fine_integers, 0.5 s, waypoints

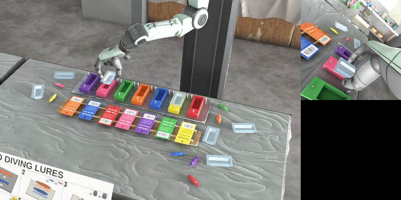R 463 -315 73, 0 -2 -100, 6 -100 2, 49, tips 19 21 149, 31 89 150, 9 90 150, -13 49 76. Base. Camera 1788 377 1113, -74 -27 -62, -36 93 2
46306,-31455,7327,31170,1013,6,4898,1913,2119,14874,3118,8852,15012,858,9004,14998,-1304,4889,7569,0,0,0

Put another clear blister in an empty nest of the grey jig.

46253,-32570,5552,31064,902,-5,3429,2000,2482,14875,3089,8567,15020,856,8910,14985,-1307,4884,7643,1,0,0
